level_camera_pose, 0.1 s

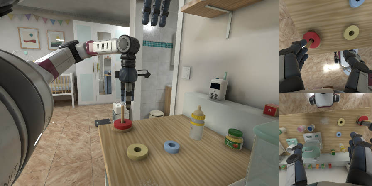R 59 -106 279, 0 100 0, -37 0 93, 126, tips 0 -75 145, 23 74 147, 0 74 147, -23 74 147. L -46 162 564, 0 100 0, 12 0 -99, 100, tips 0 60 145, 23 -58 147, 0 -58 147, -23 -58 147. Camera 324, 1 21 98, 100 -3 0
R515473320500600500463500593126t500500500i500500500m500500500r500500500 L489540391500600500512500401100t500500500i500500500m500500500r500500500

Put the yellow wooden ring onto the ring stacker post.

R515474320 L493544379500600500512500401100r500499500
